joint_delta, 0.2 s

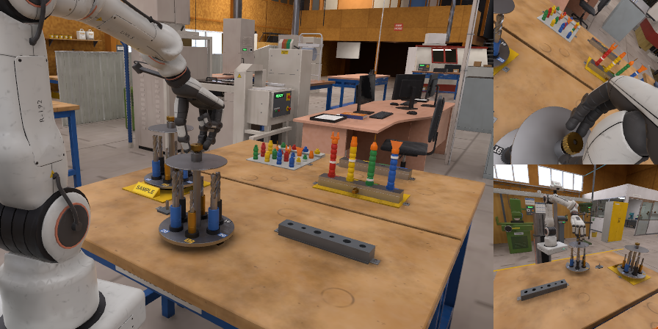R joints 0 -8 114 -32 49 19, 580 -25 282, -2 0 -100, 93 -36 -2, 39, tips 21 36 177, 34 97 178, 9 97 178, -14 57 93, -31 56 84. Torso joints 496. Base. Camera -402 -498 539, 91 30 -28, 32 -95 3

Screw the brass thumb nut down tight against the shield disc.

R544494507656455271499t500500500i500501500m499500500r500500499l501500500 B500500500
